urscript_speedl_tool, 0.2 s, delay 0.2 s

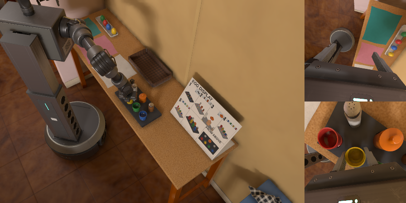R -141 1440 1041, 5 94 34, 99 0 -13, 51. L -720 1136 1626, 0 100 0, 83 0 56, 110. Camera 1486, 1 82 58, 100 -1 0

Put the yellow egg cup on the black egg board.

speedl(in_tool([0.000, 0.000, 0.000, 0.00, 0.00, 0.00]), a=5) # right
rq_move(106) # right
speedl(in_tool([0.000, 0.000, 0.000, 0.00, 0.00, 0.00]), a=5) # left
rq_move(0) # left
